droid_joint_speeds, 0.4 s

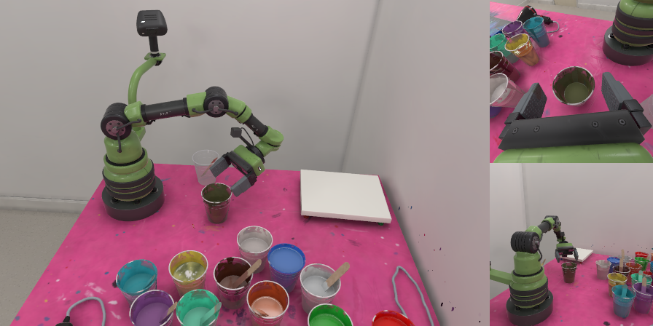R joints -10 74 61 -79 135 -72, 283 -31 126, -70 -59 -40, -64 77 0, 94. Camera 371 -792 728, -4 81 -58, 100 6 2

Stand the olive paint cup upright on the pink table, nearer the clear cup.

[0.01, -0.37, 0.19, 0.08, -0.05, -0.04, 0.00]
